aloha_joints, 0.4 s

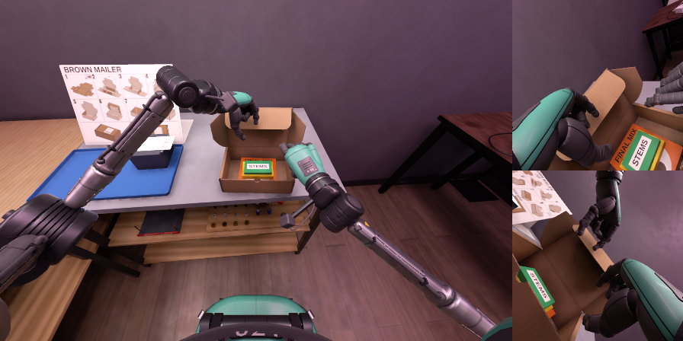R joints 8 41 -32 132 -27 -36 40, 500 -93 932, 79 6 -62, 53 45 72, 32, tips 15 15 124, 15 80 125, 6 43 74, -10 40 66, -21 39 60. L joints 56 31 -40 108 52 -69 18, 554 20 997, 14 -26 -96, -78 56 -26, 32, tips 15 -14 125, 14 -79 126, 6 -43 75, -10 -40 66, -22 -40 60. Torso joints 237. Base. Head 0 41. Camera 140 0 1286, 66 0 -75, 0 -100 0
[0.978, 0.536, -0.697, 1.878, 0.900, -1.199, 0.307, 0.33, 0.015, -0.014, 0.125, 0.014, -0.079, 0.126, 0.006, -0.043, 0.075, -0.010, -0.040, 0.066, -0.022, -0.040, 0.060, 0.138, 0.714, -0.566, 2.305, -0.480, -0.626, 0.707, 0.33, 0.015, 0.015, 0.124, 0.015, 0.080, 0.125, 0.006, 0.043, 0.074, -0.010, 0.040, 0.066, -0.021, 0.039, 0.060, 0.237, 0.000, 0.000, 0.000, 0.000, 0.720]

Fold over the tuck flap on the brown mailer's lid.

[0.986, 0.581, -0.622, 1.960, 0.992, -1.255, 0.333, 0.34, 0.015, -0.014, 0.125, 0.015, -0.080, 0.126, 0.006, -0.043, 0.075, -0.010, -0.040, 0.066, -0.021, -0.040, 0.060, 0.235, 0.823, -0.576, 2.372, -0.170, -0.758, 0.669, 0.33, 0.015, 0.015, 0.124, 0.015, 0.080, 0.125, 0.006, 0.043, 0.074, -0.010, 0.040, 0.066, -0.021, 0.039, 0.060, 0.237, 0.000, 0.000, 0.000, 0.001, 0.720]
